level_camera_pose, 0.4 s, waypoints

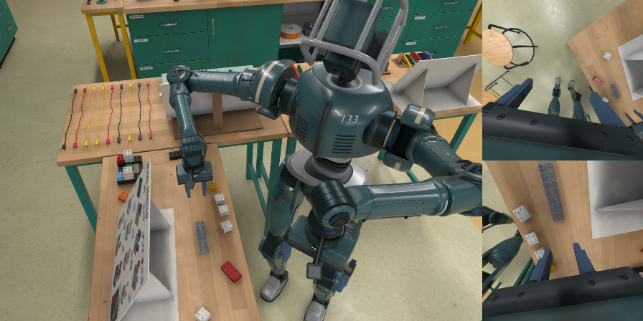R -140 931 816, -1 100 1, -98 -1 -19, 41. L 153 673 385, 0 100 0, -84 0 55, 110. Base. Camera 1044, 1 69 72, 100 -1 0
R465733454499600501402499481041 L538668346500600500416500555110 B500500500

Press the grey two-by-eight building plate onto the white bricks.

R471747435500600501402500482041
